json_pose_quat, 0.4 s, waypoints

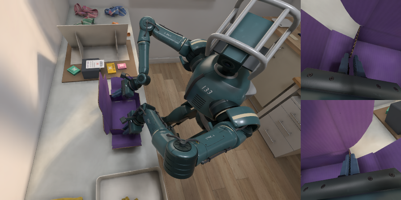R 515 -154 66, 81 -1 -59, -1 -100 0, 2. L 470 68 42, 49 0 -87, 0 -100 0, 15. Base. Camera 475 416 815, -18 -56 -81, -98 17 10
{"right": {"position": [0.515, -0.154, 0.066], "rotation": [0.002, 0.891, -0.004, 0.454], "gripper": 0.002}, "left": {"position": [0.470, 0.068, 0.042], "rotation": [0.001, 0.967, -0.002, 0.255], "gripper": 0.015}, "base": [0.000, 0.000, 0.000]}

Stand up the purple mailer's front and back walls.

{"right": {"position": [0.512, -0.156, 0.059], "rotation": [0.003, 0.876, -0.006, 0.482], "gripper": 0.000}, "left": {"position": [0.471, 0.069, 0.041], "rotation": [0.001, 0.967, -0.001, 0.254], "gripper": 0.026}}
